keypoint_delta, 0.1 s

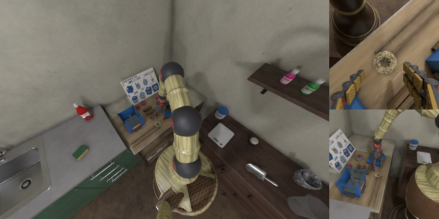R -54 934 563, -15 95 -26, -99 -15 1, 82. Base. Camera 1030, 0 81 58, 100 0 0

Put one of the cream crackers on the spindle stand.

R499506497
